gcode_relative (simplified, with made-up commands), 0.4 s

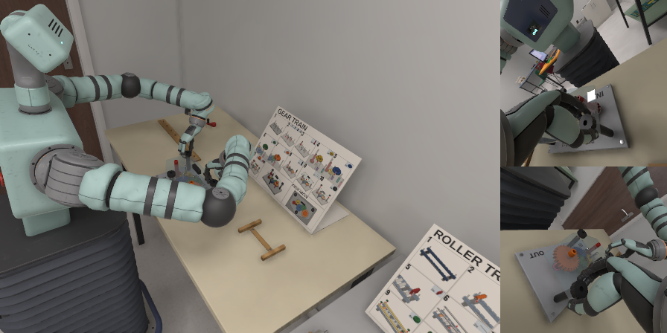R 483 -110 95, 0 -1 -100, -27 96 -1, 31, tips 12 17 105, 20 61 106, 5 61 105. L 485 103 93, 0 0 -100, 88 47 0, 23, tips 13 -22 104, 21 -58 105, 4 -58 105. Base. Camera 47 -869 807, 50 64 -59, 82 -57 7

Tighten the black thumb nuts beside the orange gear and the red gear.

T1 G91 G1 X0.2 Y0.2 Z0.3 A0.2 B0.5 C48.0 S22.6
T1 M100 (thumb) -0.4 6.0 0.0
T1 M100 (index) 0.0 -5.9 0.0
T1 M100 (middle) 0.0 1.7 0.0
T2 G91 G1 X0.2 Y-0.4 Z0.1 A0.0 B0.4 C14.9 S27.6
T2 M100 (thumb) -0.5 2.9 0.5
T2 M100 (index) -0.6 -2.8 -0.1
T2 M100 (middle) 0.0 -3.3 0.2
M100 (base) 0.0 0.0 0.1
